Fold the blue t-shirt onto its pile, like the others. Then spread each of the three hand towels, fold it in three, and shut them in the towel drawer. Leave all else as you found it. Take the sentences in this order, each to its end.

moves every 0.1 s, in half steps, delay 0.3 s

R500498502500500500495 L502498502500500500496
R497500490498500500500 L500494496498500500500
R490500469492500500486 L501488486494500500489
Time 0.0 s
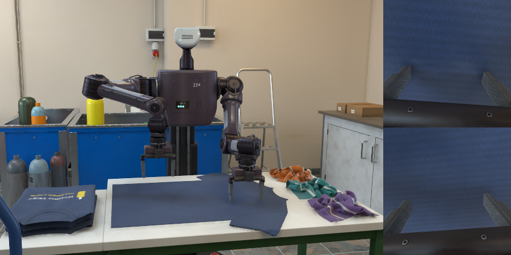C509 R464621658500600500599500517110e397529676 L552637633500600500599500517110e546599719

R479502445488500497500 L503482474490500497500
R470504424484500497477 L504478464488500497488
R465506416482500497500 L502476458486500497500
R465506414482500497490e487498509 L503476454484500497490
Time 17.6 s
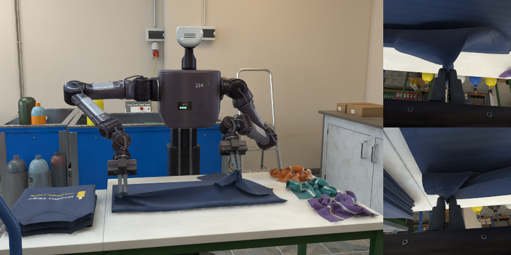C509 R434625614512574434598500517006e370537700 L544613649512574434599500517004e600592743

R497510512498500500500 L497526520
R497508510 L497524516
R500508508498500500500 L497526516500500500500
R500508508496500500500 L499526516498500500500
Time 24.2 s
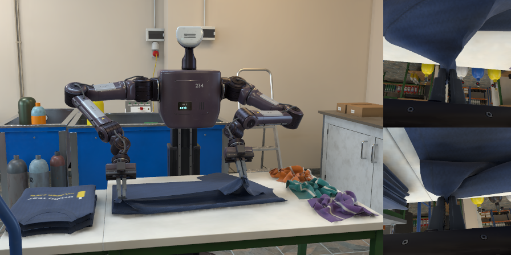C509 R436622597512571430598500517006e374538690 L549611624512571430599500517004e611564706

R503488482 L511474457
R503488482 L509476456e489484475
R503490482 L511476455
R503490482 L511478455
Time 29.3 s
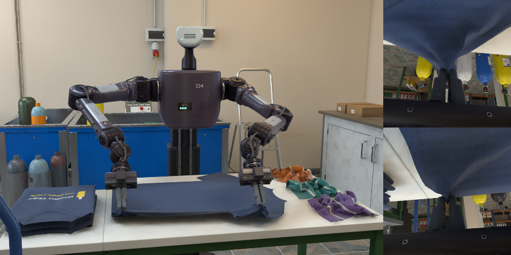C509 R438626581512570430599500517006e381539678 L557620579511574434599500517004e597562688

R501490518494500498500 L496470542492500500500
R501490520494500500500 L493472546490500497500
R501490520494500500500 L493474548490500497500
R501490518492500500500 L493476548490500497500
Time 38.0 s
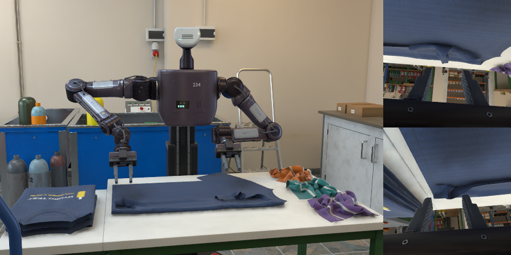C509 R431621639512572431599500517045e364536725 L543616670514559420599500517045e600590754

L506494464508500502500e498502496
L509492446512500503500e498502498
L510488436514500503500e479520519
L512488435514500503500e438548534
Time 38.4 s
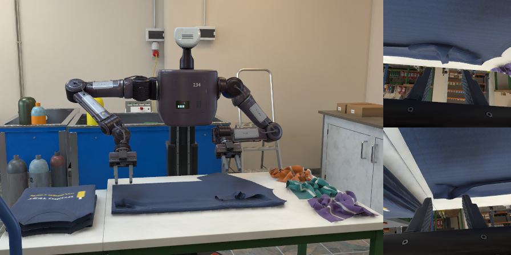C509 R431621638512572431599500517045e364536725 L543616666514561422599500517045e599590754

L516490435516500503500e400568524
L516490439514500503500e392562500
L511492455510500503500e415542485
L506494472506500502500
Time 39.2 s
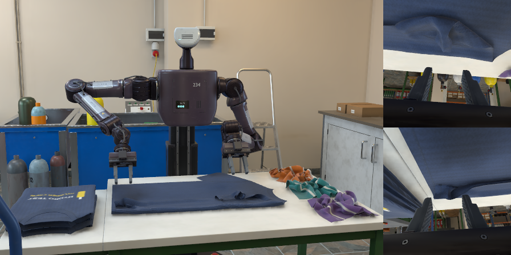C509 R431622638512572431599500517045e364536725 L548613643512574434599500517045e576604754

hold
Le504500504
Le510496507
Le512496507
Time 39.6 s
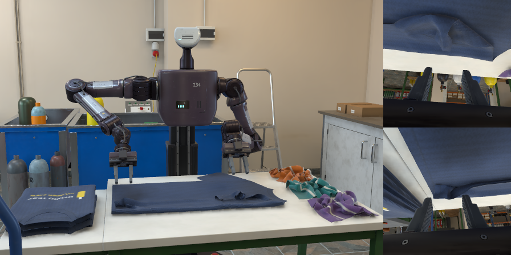C509 R431622638512572431599500517045e364536725 L548613643512574434599500517045e576604754

Le508496504
Le506498500
Le506498496
Le504498492
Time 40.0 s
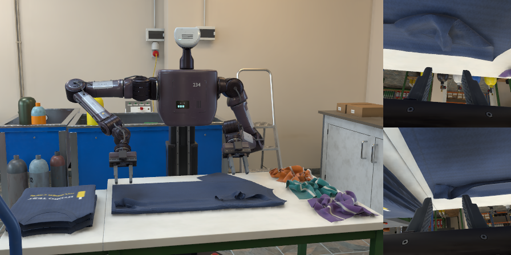C509 R431622638512572431599500517045e364536725 L548613643512574434599500517045e579603755

Le505496488
Le507494482
Le503496480
Le499498478
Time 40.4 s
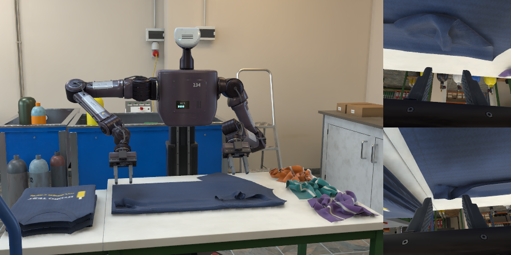C509 R431622638512572431599500517045e364536725 L547613643512574434599500517045e581602754

Le506494468
Le517486455
Le514486459
Le512486465
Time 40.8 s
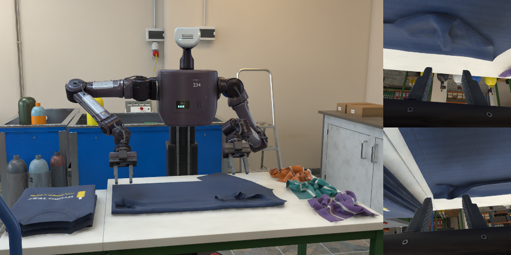C509 R431622638512572431599500517045e364536725 L547613643511574434599500517045e583601751

Le518480463
Le524474459
Le532466458
Le539456456
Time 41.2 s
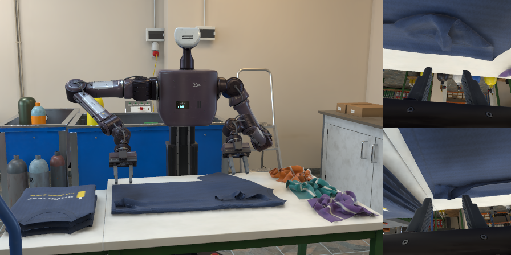C509 R431622638512572431599500517045e364536725 L548613643512574434599500517045e588597742

Le545446456
Le544440458
Le528458474
hold
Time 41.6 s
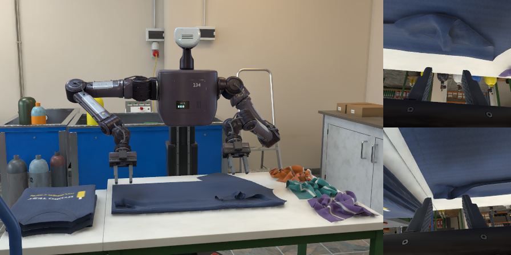C509 R431622638512572431599500517045e364536725 L548613643512574434599500517045e597587733

hold
L498500496508502504500e504474466
L498502492516502505500e512442437
L505504490520500503500e518412427
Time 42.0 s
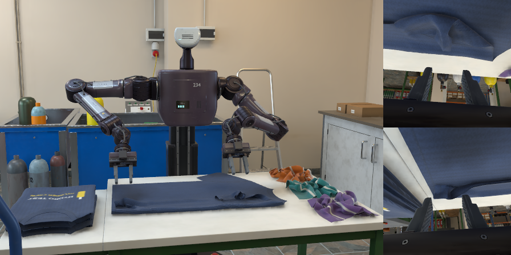C509 R431622638512572431599500517045e364536725 L548613643512574434599500517045e601582730

L506506492524498503500e516408433
L508508492526500503497e505424446
L505510490528500506500e495436452
L505510490532500506500e487442453
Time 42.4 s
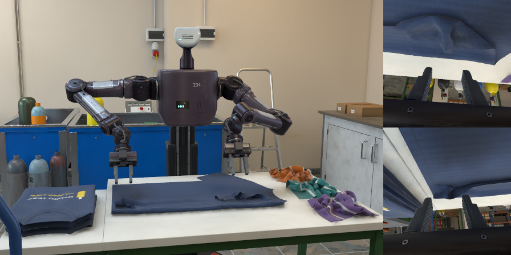C509 R431622638512572431599500517045e364536725 L548614641509582443599500517045e604566716

L503510490532500506500e482450457
L502514492532500506496e480454461
L502514494532500506500e474456460
L502514492530500506500e466464460
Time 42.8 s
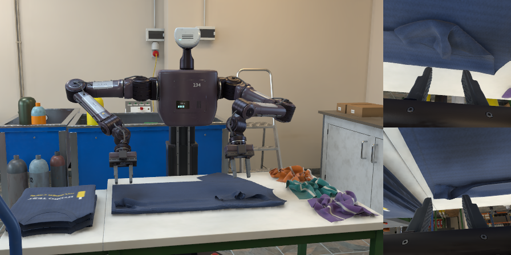C509 R431621638512572431599500517045e364536725 L549617638507592462599500517042e602553706

L502518494530500506500e460470460
L502520496532500506500e454470459
L502522496532500506500e446472459
L502530498526500505500e446480461
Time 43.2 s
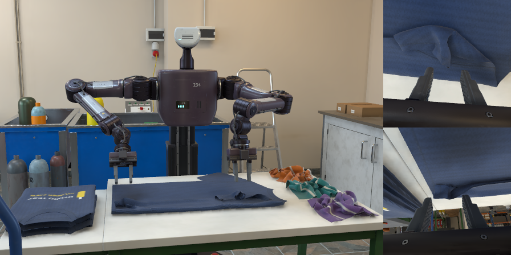C509 R431621638512572431599500517045e364536726 L549621636503599485598500517041e596545698

L502540502518500503500e455494473
L502540504510500503500e467504480
L502532504e481504487
L502520504
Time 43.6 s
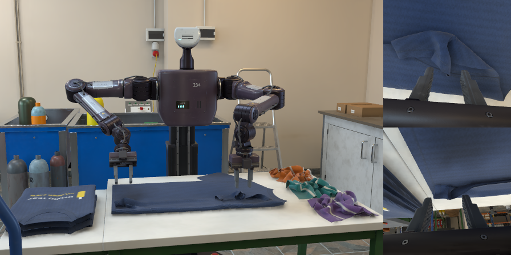C509 R431622638512572431599500517045e364536726 L549627635499600507598500517041e585540691

L502508504500500500500
hold
L500498502
hold
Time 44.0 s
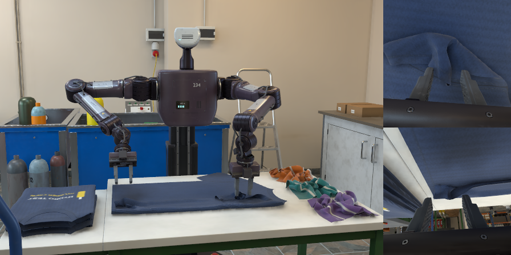C509 R431622638512572431599500517045e364536726 L549633635498599510598500517041e583541690

hold
hold
hold
L502498504
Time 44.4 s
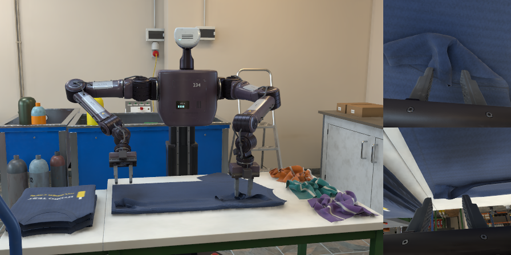C509 R431622638512572431599500517045e364536726 L549633635498599510598500517041e583541690

hold
L502498502
hold
hold
hold
L502498504500500500460
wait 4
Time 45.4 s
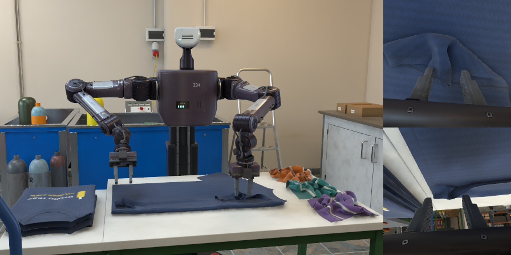C509 R431622638512572431599500517045e364536726 L549633635498599511598500517041e583541690

hold
hold
hold
hold
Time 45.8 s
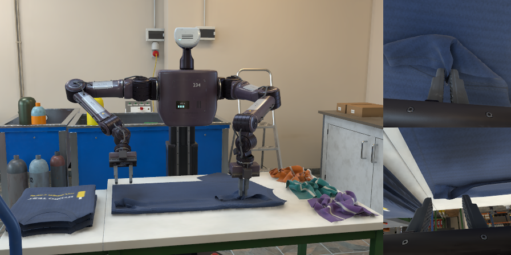C509 R431622638512572431599500517045e364536726 L549633635498599511598500517004e583541690

hold
L502498502498500500500
L502490504492500500500
L502480506486500497500e525482511
L499472512480500497500e537466520
L499468516474500497500
L497470520470500496500
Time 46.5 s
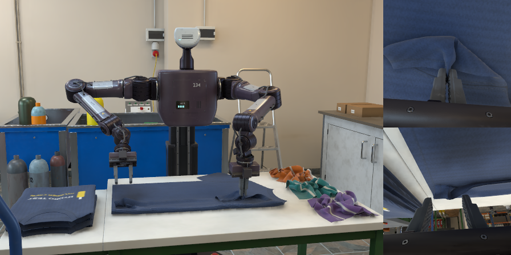C509 R431622638512572431599500517045e364536726 L549632635499600507598500517004e587539691

L497476522470500496500
L497486524470500494500
L497494526470500494500
L496498532470500494500
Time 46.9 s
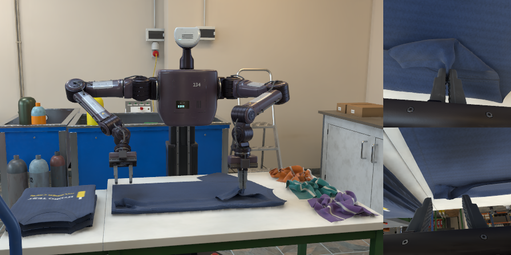C509 R431622638512572431599500517045e364536726 L549625639502599487598500517004e598535699

L496500538468500494500
L496500538468500494500
L494500536470502496500
L494504532470502496500
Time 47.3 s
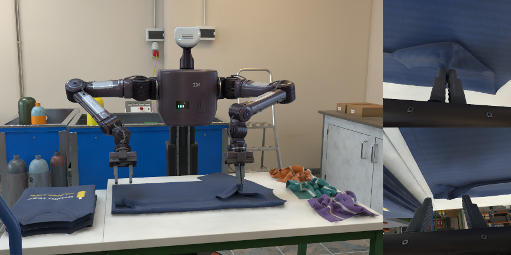C509 R431622638512572431599500517045e364536725 L548624644507593464598500518004e605536706

L496510530470500494500
L497518526470500494500
L495524524472500496500
L497522520480500497500
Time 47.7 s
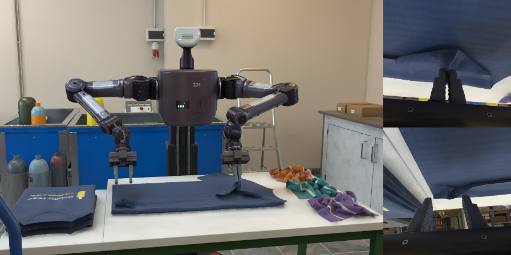C509 R431622638512572431599500517045e364536725 L546625652509582444599500517004e609540710

L501514514486500497500
hold
hold
hold
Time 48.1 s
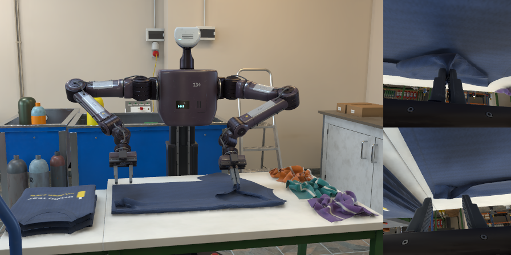C509 R431621638512572431599500517045e364536725 L545630656512571431599500517004e609541712

hold
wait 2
L502500502500500500510
L502500502500500500509
hold
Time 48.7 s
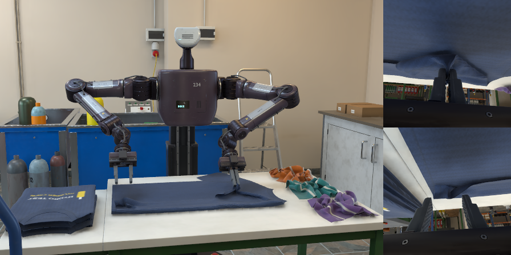C509 R431622638512572431599500517045e364536725 L546630656512570429599500517004e609541711

hold
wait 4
L500500506
L497504516502500500500
L496510528506500502500e511524521
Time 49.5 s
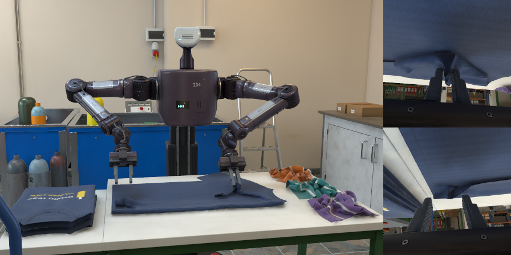C509 R431622638512572431599500517045e364536725 L546630656512570429599500517013e609540711

L494510540510500503500
L491508548514500503500
L491502550518500503500
L493498546524500505505e497546516
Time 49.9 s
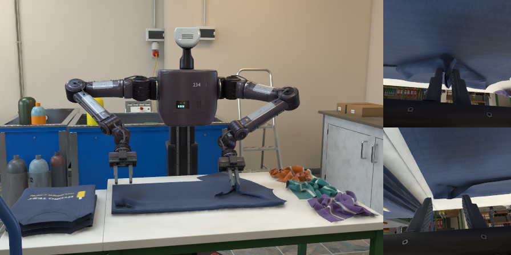C509 R431622638512572431599500517045e364536725 L545632662512573433599500517013e611545715

L496494540528500506500e488532497
L496486530530500504513
L501478520532500504500
L505468512532500506516e493460476
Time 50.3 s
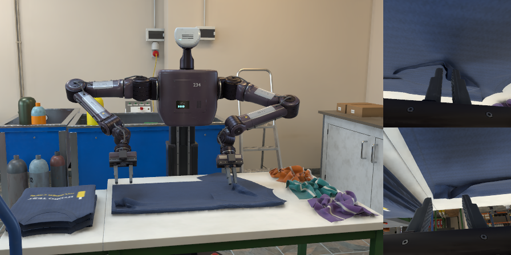C509 R431622638512572431599500517045e364536725 L543632671509584446599501517013e611554719

L505460510532500506500e496442474
L505456510530500504505e499446478
L506456508526500503500e499448484
L506462508520500503500e501450490
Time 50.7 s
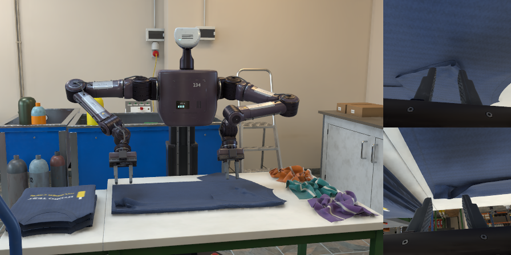C509 R431621638512572431599500517045e364536725 L543626675505594467599500517033e610548714

L504472506514498503500e496462492
L502484504e500478496
L502494502502500500500
L502498502502500500503
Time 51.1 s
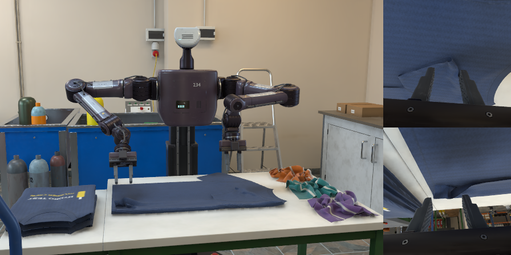C509 R431621638512572431599500517045e364536725 L544618676503598482598500517038e610538712

hold
hold
hold
hold
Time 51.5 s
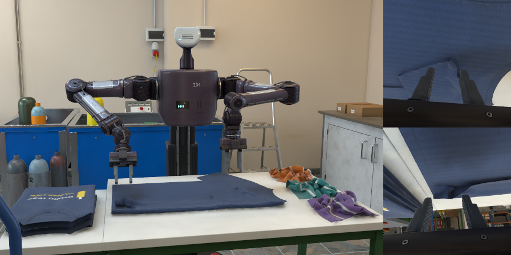C509 R431622638512572431599500517045e364536725 L545617676503599483598500518038e610537712

hold
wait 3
R503494488508500500497
R504490472516500503500
R503488456524500505500
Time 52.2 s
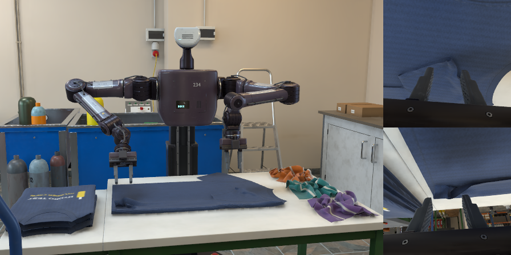C509 R431622638512572431599500517045e364536725 L544617676503599483598500518041e610537712

R503490446530500506500
R505492440532500508489
R505496440532500508485
R507502440528500506500
